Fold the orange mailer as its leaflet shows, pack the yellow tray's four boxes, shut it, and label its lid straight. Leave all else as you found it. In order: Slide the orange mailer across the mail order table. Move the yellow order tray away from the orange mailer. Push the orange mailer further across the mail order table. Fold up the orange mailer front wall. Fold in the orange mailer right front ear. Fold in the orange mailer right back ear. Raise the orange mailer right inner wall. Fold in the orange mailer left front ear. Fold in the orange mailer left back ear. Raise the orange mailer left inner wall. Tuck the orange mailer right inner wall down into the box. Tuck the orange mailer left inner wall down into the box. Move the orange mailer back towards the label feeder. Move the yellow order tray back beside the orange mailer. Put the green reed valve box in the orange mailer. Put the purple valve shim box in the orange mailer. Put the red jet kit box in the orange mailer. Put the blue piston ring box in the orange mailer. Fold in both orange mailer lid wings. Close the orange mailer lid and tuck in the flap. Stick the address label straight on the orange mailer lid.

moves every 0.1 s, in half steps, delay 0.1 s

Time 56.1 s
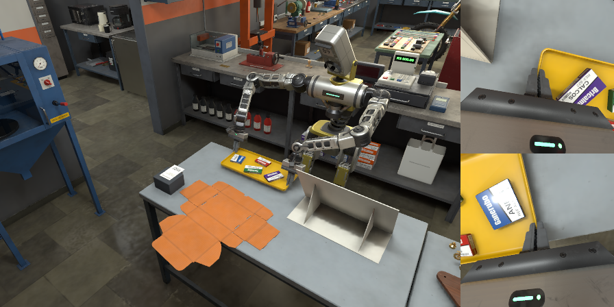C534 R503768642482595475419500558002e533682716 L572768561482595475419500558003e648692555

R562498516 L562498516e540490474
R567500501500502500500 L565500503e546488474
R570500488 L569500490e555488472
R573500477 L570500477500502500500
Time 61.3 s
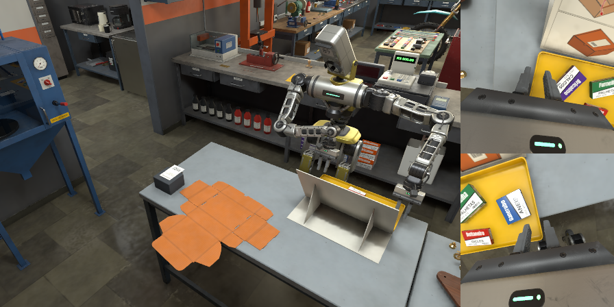C534 R616757577481595475421500562026e569721630 L682757493481595475422500562026e735676558

hold
R455490508499500501515 L467490530500498500512
R410482515497498503529 L435482560500498500522
R393478519496498504500e416480548 L420476570
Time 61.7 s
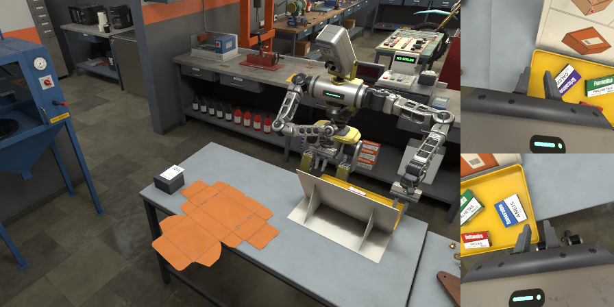C534 R610755578480595475421500562039e566721632 L678755497481595476421500561043e735676558

R395478518494498503515e420476552 L423478570499500501510
R396478516496498502500e425476559 L424478569
R395478518497500503513 L425478570500498500510
R396478519496500504500 L424478569500498500500e466490477
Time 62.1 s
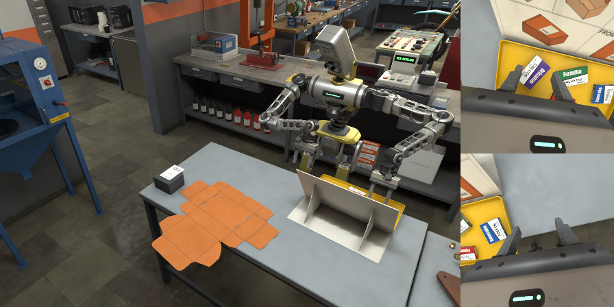C534 R586750582479593471420501560081e548716644 L661750513481595474421500561068e734675557

R397480517496498504514 L424480569500498503511e461486475
R396480519496498504500 L425478570e451486471
R395478518496498504514 L425480570500498500510
R396476516 L423478570
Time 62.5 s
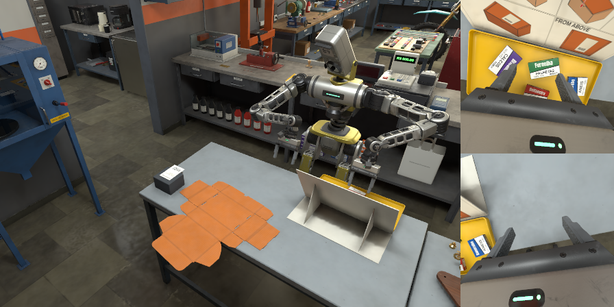C534 R563745586476592468420500559108e536710659 L644745528480594474420500560089e725673551

R404480516496500502500 L423478570499498501510
R441488511496500502500 L425480570
R480498504 L425480570500500500511e408486476
L425478567e403482482
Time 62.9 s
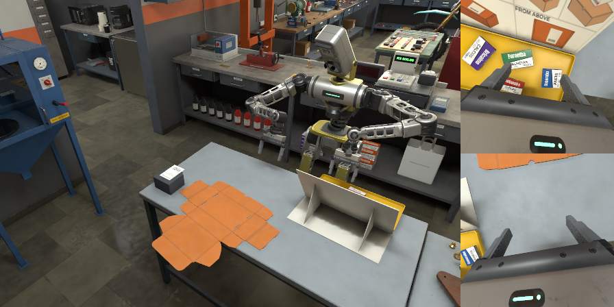C534 R547742589476591465419501559110e530704672 L627740544480594472419501559109e709671544

L429478563500498503500e409486490
R501500501 L455488540
L485496513500500500500
hold
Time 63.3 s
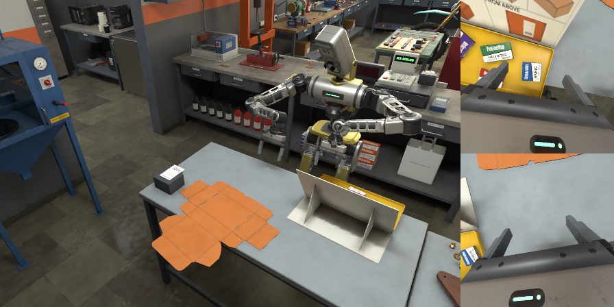C534 R547742589475591466419500559110e530705672 L615737555480594472419500558110e691668542

hold
hold
hold
B500500498
B500500491
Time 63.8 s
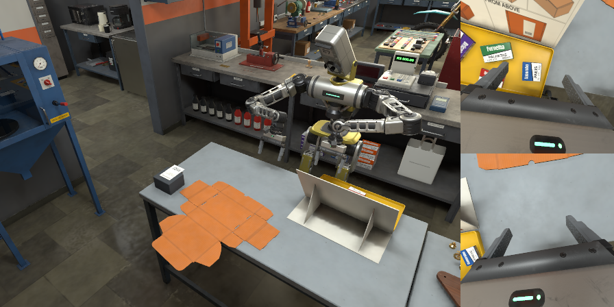C534 R547742588475591466419500559110e530705672 L615737555480594472419500559110e690668542

B500500480
R499500501 B500500470
B500500461
R499500501 B500500452
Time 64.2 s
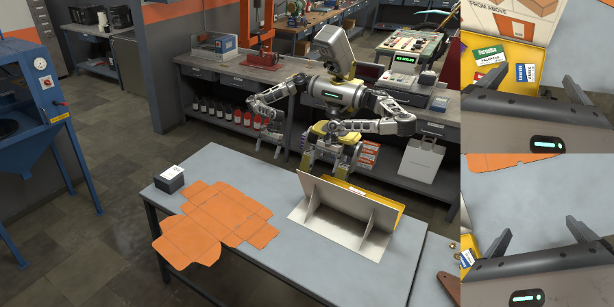C534 R543742594473591467423500563110e531705678 L609737557479594473422500563110e684668540

L499500501 B500500444
B500500437
B500500432
B500500427
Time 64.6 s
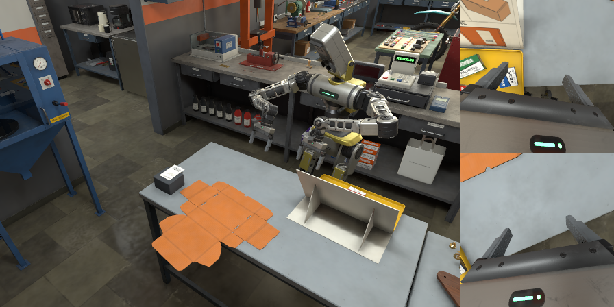C534 R533742616468591473436500577110e536704698 L590737567474594478436500577110e663668536

R499500501 B500500424
B500500422
B500500422
B500500423
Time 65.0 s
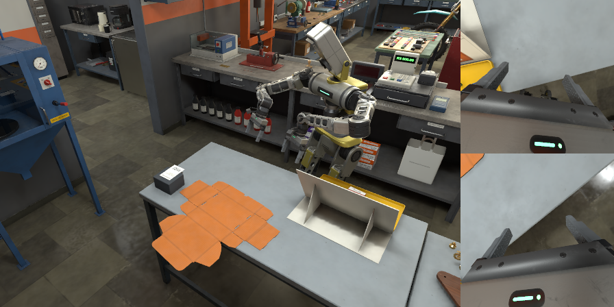C534 R526742645462591481456500590110e548704724 L570737583470594485456500590110e634668536

B500500425
B500500429
B500500434
R501500499 B500500440
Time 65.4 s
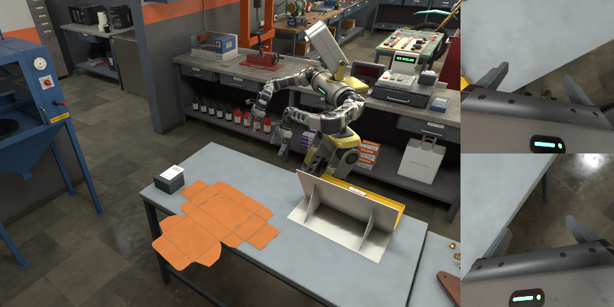C534 R526742674459591490477500597110e566704746 L555737603467594492477500597110e607668543

B500500447
B500500455
B500500464
B500500474
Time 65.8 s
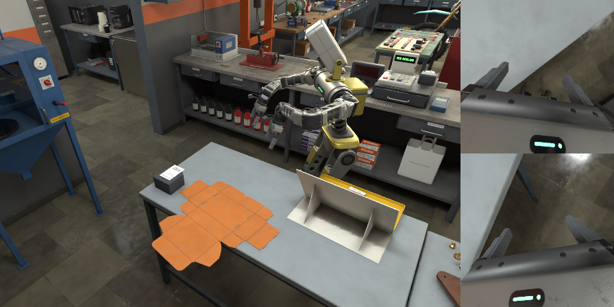C534 R530742693458591497493500600110e582704758 L548737619466594497493500600110e588668552

R499500499 B500500484
R498500496 L500500497 B501500493
B510500499
B525500501
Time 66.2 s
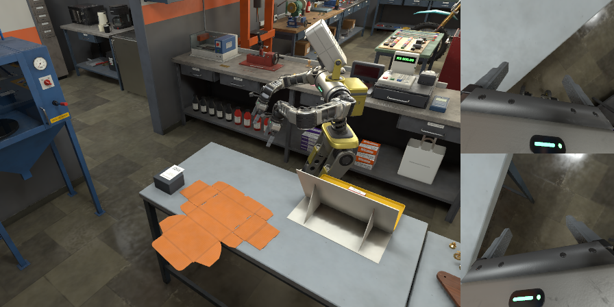C534 R532742698458591498497500600110e587705762 L546737623466594499497500600110e582668556

B539500500
B547500500
B546500500
B537500500
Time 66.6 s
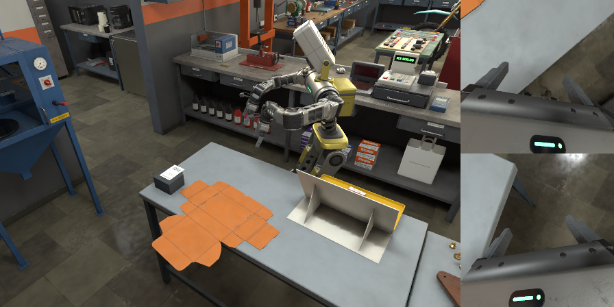C534 R514742697458591498497500600110e572705761 L529737622466594499497500600110e567668555

B522500499
B507500502
B499500510
B497500521
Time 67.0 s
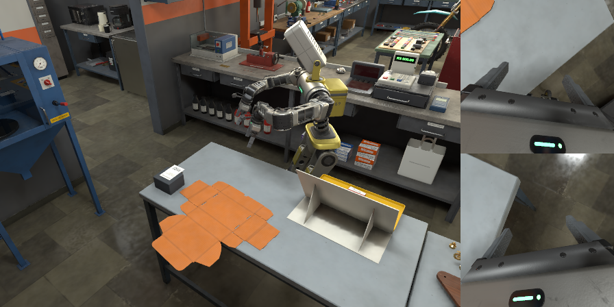C534 R505742696458591498496500600110e560705760 L520737621466594498496500600110e556668554

L500500497 B499500533
B500500544
B501500553
R500500497 B500500561
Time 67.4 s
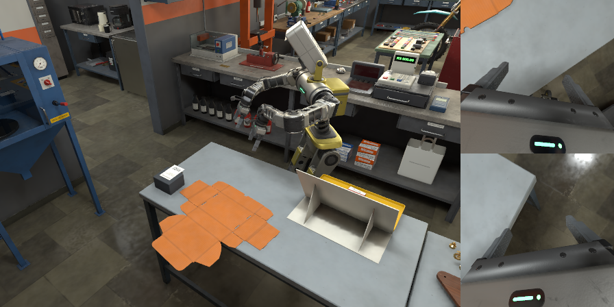C534 R503742685458591494487500599110e552705754 L525737612466594495487500599110e567668548

B500500567
L501500499 B500500572
B501500575
B500500577
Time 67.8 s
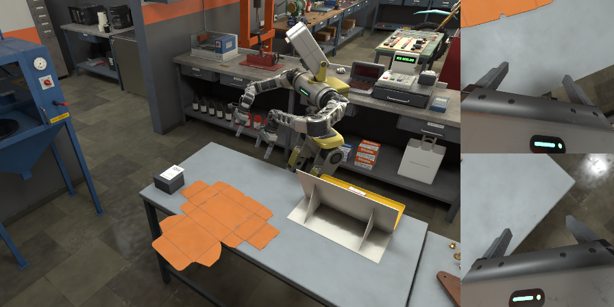C534 R500742656460591485465500594110e534705737 L538737590468594488465500593110e591668539

R500500500500498500500 B500500576
B500500573
B500500568
B500500562
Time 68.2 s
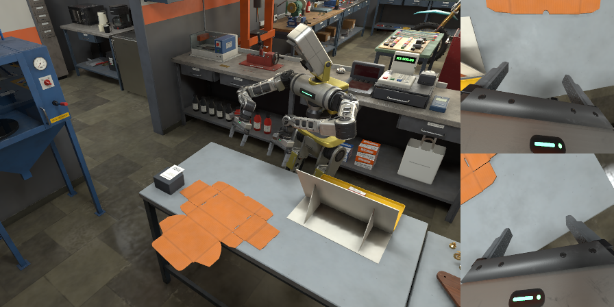C534 R503742630465591477446500584110e518705714 L554737574471594482446500584110e619668534

B500500554
B500500545
L499500501 B500500535
R499500501 B500500523
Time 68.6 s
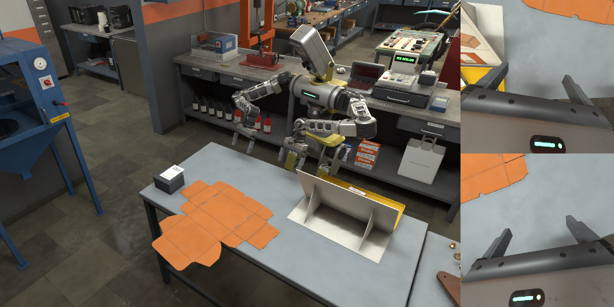C534 R510742608469591471431500573110e510705695 L570737562475594477432500573110e640668535

R500500503500502500500 B500500511
R499500504 L497500500
hold
hold
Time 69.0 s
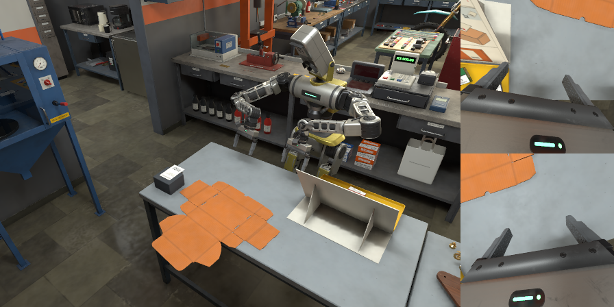C534 R511742605470591470430500571110e508705690 L573737561476594476429500571110e645668536

hold
R497502494 L496502496
R476506464494500503500 L472510469497498506500
R453512433487498505500 L446518440493498510500
R441516419486498506500 L436524428492498515500
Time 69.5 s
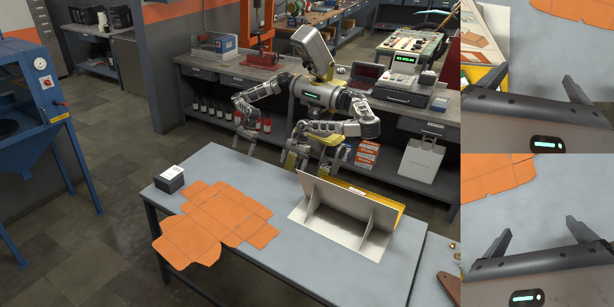C534 R510742604470590470430500571110e508705688 L572737560475594475429500571110e645669536

R440516418485498508500 L433522428492498515500e482514502
R441514416485498508500e508506453 L433520428492498515500e475514504
R441516416485498508500e510502450 L434520427492498515500e473520505
R443526421485498508500e515506451 L434522427492498515500e471522506
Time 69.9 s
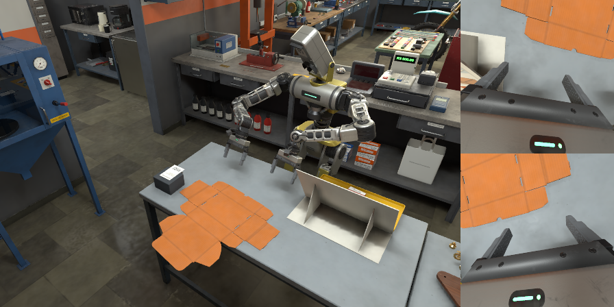C534 R496746584466585459429505570110e510707678 L556743542466589469428497569110e640673536

R447542427488498508500 L436526428491498513500
R452558440490498505500 L436532431491498513500
R461570454 L442546436494498513500
R479548475499500501500 L451564447
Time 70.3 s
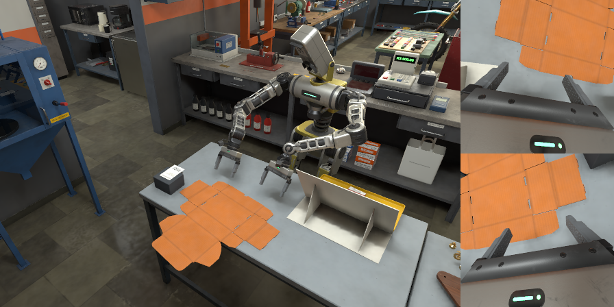C534 R485755568463579451427508568110e514710667 L542749526458583463427494569110e632679538

R494516492 L461570459497500503500e453542525
L478544477
R499500501 L493514493
hold
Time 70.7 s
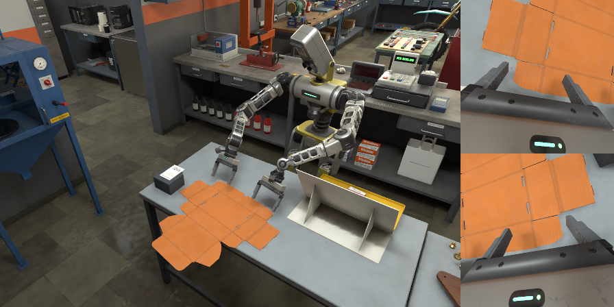C534 R482761565463579451427508568110e517711663 L533761517456581461427493568110e624688543

hold
R501528501500502500500 L496528502
R500554503 L493554502501502501500
R501554501 L494554503
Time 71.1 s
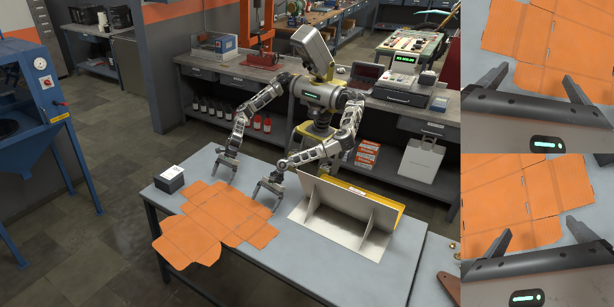C534 R482763565462579451428508569110e517712662 L533763517455581461427493568110e623689544

R501536499 L497536503
R505518494 L495518506
R511506494 L493506510
R522504509500504500500 L501504520500504500500
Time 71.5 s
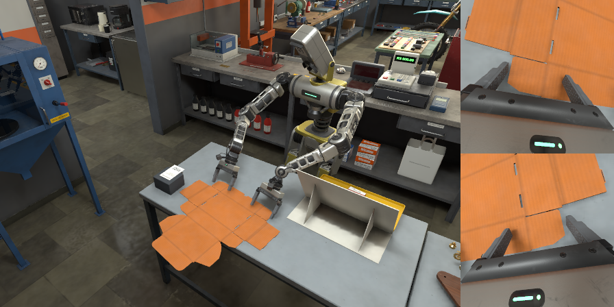C534 R483772565462579451428508569110e520715661 L532772518455581462428492569110e621695546

R535502532500508500500 L514504532500508500500e516492488
R548502560500510497500e486514563 L525504553503510500500e527488482
R552502577500510494500 L529502569506510500500
R549502586503508494500 L529502581507510498500
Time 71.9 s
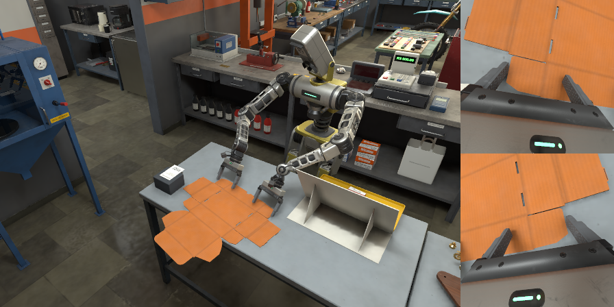C534 R489772572459578454431507573110e519718668 L535772523454580463431494572110e624693544

R544504589503504494500 L527504587507508498500
R537504590504502493500 L526504594508504497500e506500497
R534504590505500491500 L526504599510502495500
R530504589505498488500 L526504602510500495500
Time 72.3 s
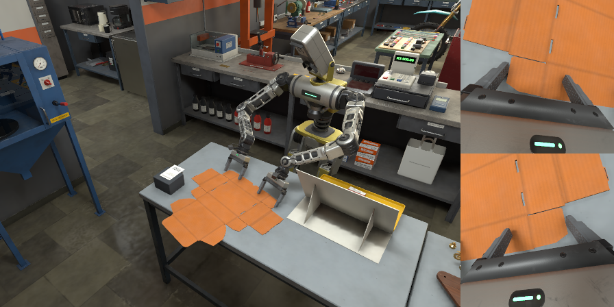C534 R498772591459580457435507575110e516719687 L541772540454582467434494575110e628693542

R527502589505496488500e491472578 L527504604511498494500
R527504589508494488500 L529504608512496492500
R525504588509492487500 L532504608512494492500e477512514
R527504587509492487500 L532504608514494491500
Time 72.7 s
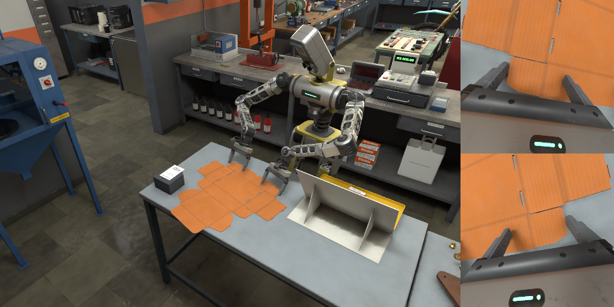C534 R503772611465585460433507574110e515714704 L548772561459586470433494574110e626695543

R527504587509490487500 L532504608515494489500
R525504585511490485500 L533504609517494491500
R525504585512490484500 L533504612517492491500e469520526
R525504585513488482500 L535504610518492489500
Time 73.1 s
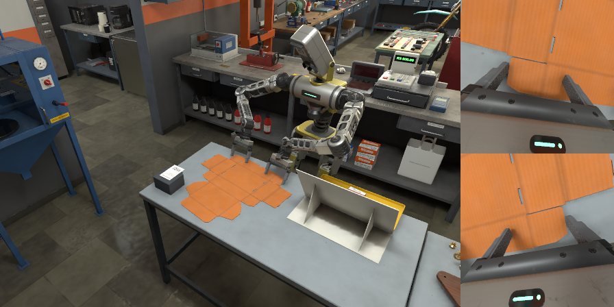C534 R507772630474590465429507570110e515704719 L555772583467591474429494570110e620699548

R527504587515488484500 L533504612519492488500
R528504585516490482500 L533504609522492488500
R528504585518488481500 L535504610522492488500e473532538
R526502581519488482500 L536504612523492486500e474532541
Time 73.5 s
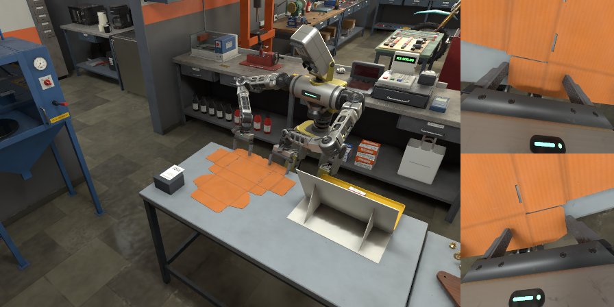C534 R512773649487596475424507565110e517693730 L563773605478596482424494565110e613704555

R526502578519488482500 L535504607523492486500e478536545
R523502561516490485500 L524500581519492491500e486526533
R517500540509494490500 L517498556514494494500
R508500524505498494500 L513498528
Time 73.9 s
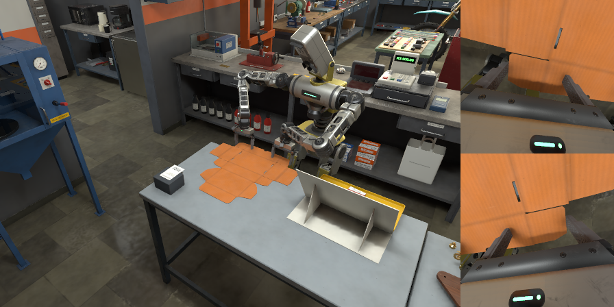C534 R516773665499599488420507559110e519684735 L570774626489599495420494559110e608711564

R499494513 L510492507504500501500
R493474507 L510474495
R494450500 L505452491
R509434481497502500500 L508436480499502501500
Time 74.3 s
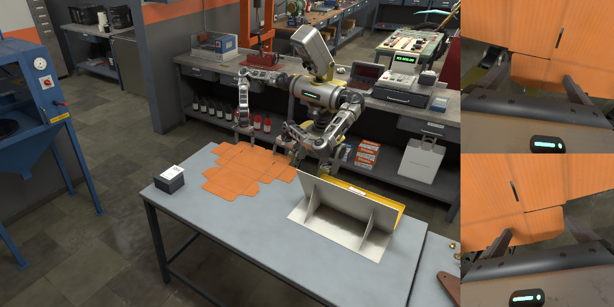C534 R516771669502599490419507558110e521681737 L572771629490599499419492558110e608711564

R522432458496504502500 L514434461497504503500
R537452436496506504500 L521454435494504503500
R546474417493510507500 L526478418493506505500e552462440
R550484410490512508500 L529488412493508505500
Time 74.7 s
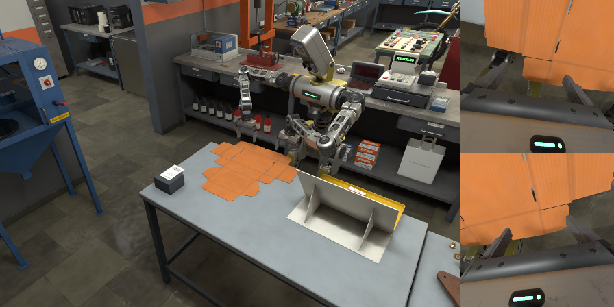C534 R521758661500599487421508560110e520681736 L575758620487599497420492560110e612704556

R551486408490510508500e468578422 L530488411493508505500
R551486408492510506500 L530488411492506506500
R550484410492510506500 L530488411492506506500
R551484411490510508500 L530488411493506505500
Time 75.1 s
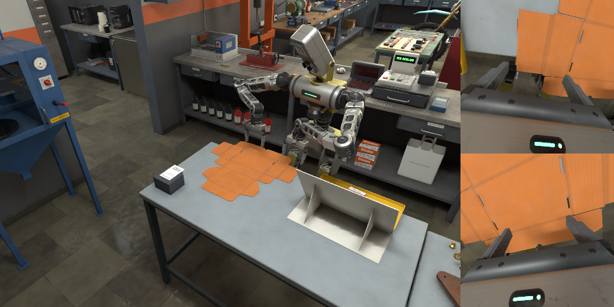C534 R532754641493598481426507566110e513698719 L582755600483598492424492565110e629696543

R547486416492510506500 L529486412493508505500
R530492449496506504500 L529486412493508505500
R509496484 L526488418495506506500
L516494450496504504500e558476496
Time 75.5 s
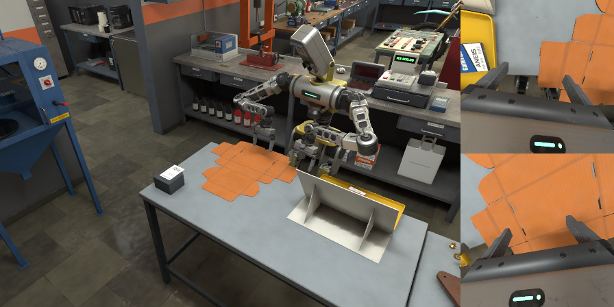C534 R541751624487596477430507571110e512711698 L588752581478597488429492570110e651689536

hold
L500500500
hold
hold
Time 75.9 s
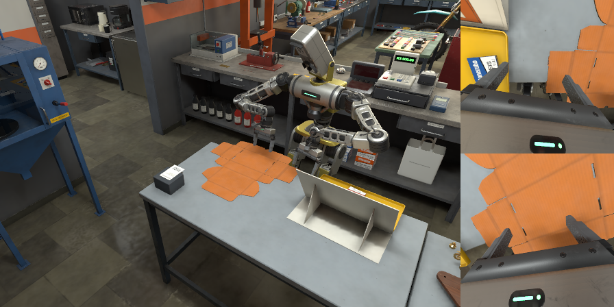C534 R541751624487596477430507571110e512711698 L590751574476596487430492571110e659686536

B499500503
B498500510
B498500518
B497500525
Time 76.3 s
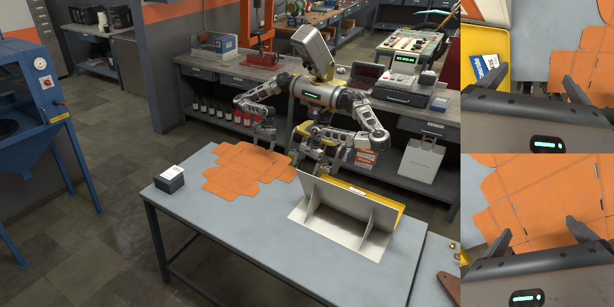C534 R542751623487596476428508569110e512711697 L593751574476596487429492569110e660686536

R501500499 B495500531
R501500499 B494500538
B493500545
L501500499 B493499550
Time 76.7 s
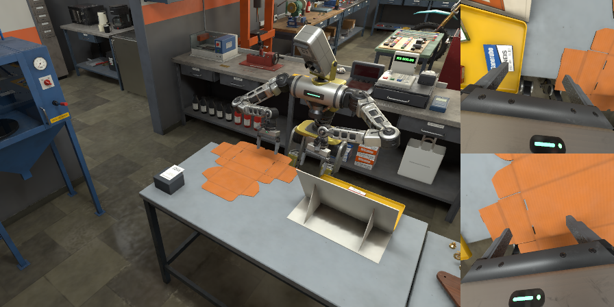C534 R548751616490596475421508561110e510711687 L603751573478596484422492562110e673686542

B492499556
R500500500 B491499561
L500500500500498500500 B490500566
B489500570
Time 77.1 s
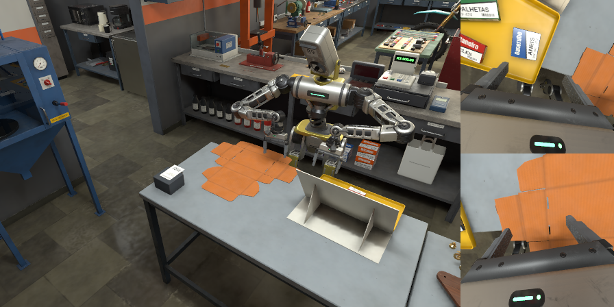C534 R559751606494596474412508547110e509711670 L621751573481596481412492547110e694686554

B489499573
L501500501 B489499576
R500500500 B488499579
B488499581
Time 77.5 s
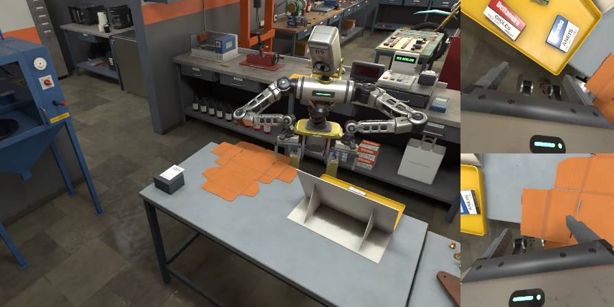C534 R576751596501596473404508525110e512711648 L644751578486596477403492525110e719686576

B488499582
B488499582
B488499582
B488499582
